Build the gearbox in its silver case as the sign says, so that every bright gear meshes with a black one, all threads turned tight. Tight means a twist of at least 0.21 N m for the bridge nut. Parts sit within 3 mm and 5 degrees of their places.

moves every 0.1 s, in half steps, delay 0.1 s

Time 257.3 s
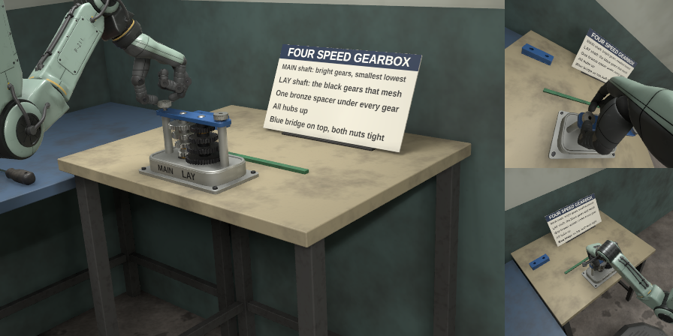C518 R447583626500600500589500546013t523533629i524577631m508554576r486552568e391570541

R494494497500476500500t500497500i500503500
R494494495500476500500t500494500i499508499m500499504r500498503
R497494494500476500500t500492500i499511498m500498508r501497507
R497494494500476500500t498490504i498511501m500498509r501497508
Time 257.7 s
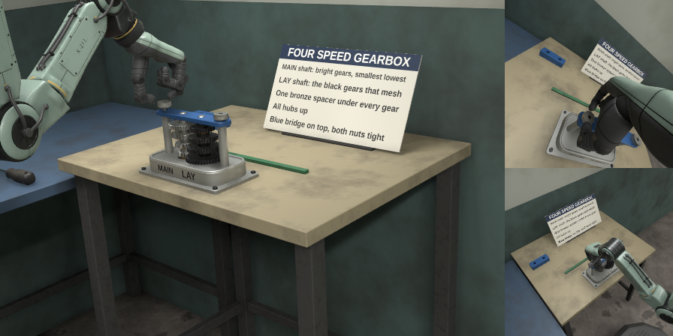C518 R446582625500600500577500563022t523528629i523583631m508553578r486550569e390570539

R497494494500478500500t495490510i497509507m500500507r500499507
R497498494500478500500t496490514i498507512m500500505r500500505
R497500494500476500500t499492513i498509516m500500504
R499500494500476500500t502495509i500503511r500500502
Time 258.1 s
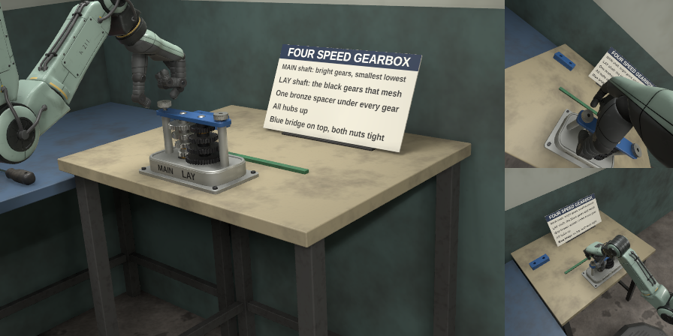C518 R445581624500600500566500575039t519516640i520595639m508552587r486549578e390570537

R499498494500478500500t503499504i500502505
R499500492500478500500i500501501
R499500492500476500500t500499500
R501500492500476500500
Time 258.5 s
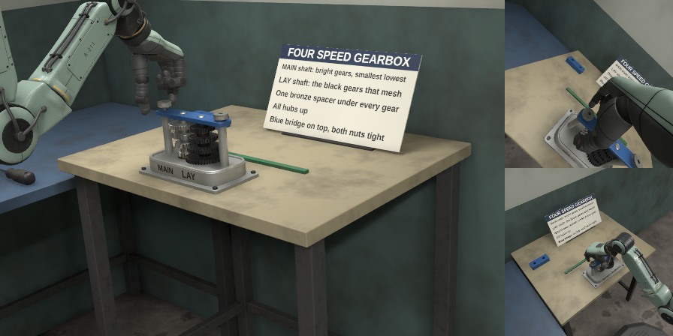C518 R445581623501600500552500586045t521512649i519601650m508552590r486549580e390570536

R503500488500478502500t498499500
R513500469500486502500
R521500448
R501500448i500497500
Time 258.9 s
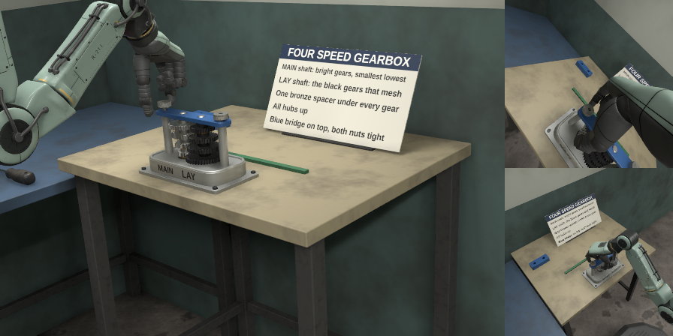C518 R447581618501600500538500593049t519511648i519605650m508552590r486549580e389570535

R474500461
R455500489i501496501
R450502515i502498501
R460502538
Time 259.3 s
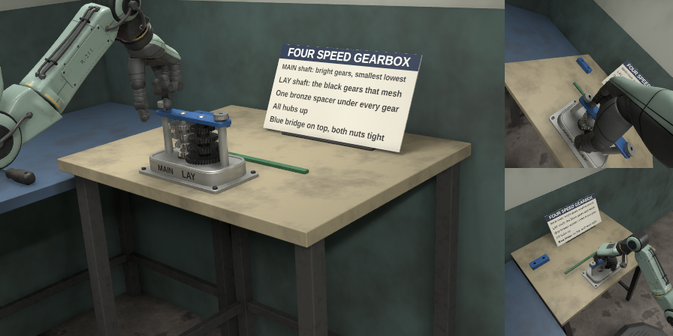C518 R443581611501600500539500592045t519511649i518598650m508552590r486549580e384570530

R489502547i502506500
R524502539i500508500
R549500517i499510499
R556500487i498510499
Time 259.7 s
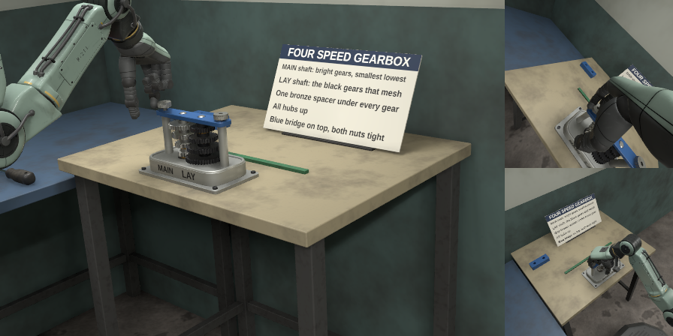C518 R440581619500600500536500593045t519511649i524598651m508552590r486549580e388570534

R546500462i495502499
R511500453i497495500
R476500463i498493501
R453500491i499494501
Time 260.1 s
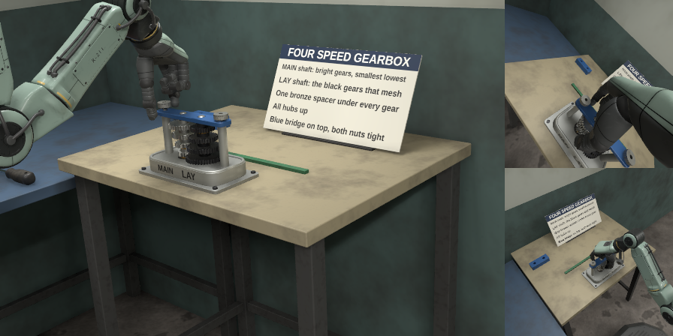C518 R447581613500600500537500593050t519511649i519608649m508552590r486549580e387570533

R450500517i500495501
R460502540i502499500
R487502549i501505500
R522502538i501509500
